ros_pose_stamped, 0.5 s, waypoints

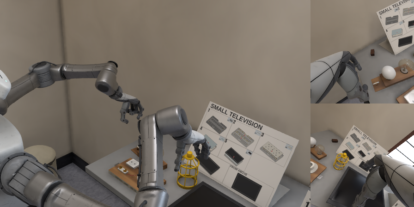R 550 -434 261, 0 0 -100, 100 0 0, 104, tips 9 -10 133, 25 112 135, 7 113 135, -11 113 131. L 689 28 154, -3 -22 -98, -100 3 2, 30, tips 14 -17 124, 17 -81 124, 6 -47 81, -11 -43 72. Camera -245 -1097 1010, 61 64 -46, 74 -67 4
right_pose: {position: {x: 0.5503, y: -0.4343, z: 0.2613}, orientation: {x: -0.707, y: -0.707, z: 0.000, w: 0.002}}
right_gripper: {position: 0.1037}
right_thumb: {thumb_x: 0.0088, thumb_y: -0.0099, thumb_z: 0.1331}
right_index: {index_x: 0.0249, index_y: 0.1122, index_z: 0.1349}
right_middle: {middle_x: 0.0065, middle_y: 0.1127, middle_z: 0.1354}
right_ring: {ring_x: -0.0114, ring_y: 0.1131, ring_z: 0.1314}
left_pose: {position: {x: 0.6888, y: 0.0280, z: 0.1541}, orientation: {x: 0.692, y: -0.713, z: 0.068, w: 0.087}}
left_gripper: {position: 0.0304}
left_thumb: {thumb_x: 0.0141, thumb_y: -0.0175, thumb_z: 0.1243}
left_index: {index_x: 0.0166, index_y: -0.0814, index_z: 0.1239}
left_middle: {middle_x: 0.0063, middle_y: -0.0467, middle_z: 0.0808}
left_ring: {ring_x: -0.0111, ring_y: -0.0431, ring_z: 0.0715}

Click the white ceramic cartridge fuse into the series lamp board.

right_pose: {position: {x: 0.5503, y: -0.4342, z: 0.2613}, orientation: {x: -0.707, y: -0.707, z: 0.000, w: 0.001}}
left_pose: {position: {x: 0.6999, y: 0.0050, z: 0.0611}, orientation: {x: 0.684, y: -0.711, z: 0.105, w: 0.124}}
left_gripper: {position: 0.0110}
left_thumb: {thumb_x: 0.0159, thumb_y: -0.0289, thumb_z: 0.1223}
left_index: {index_x: 0.0182, index_y: -0.0645, index_z: 0.1237}
left_middle: {middle_x: 0.0063, middle_y: -0.0467, middle_z: 0.0807}
left_ring: {ring_x: -0.0118, ring_y: -0.0433, ring_z: 0.0719}
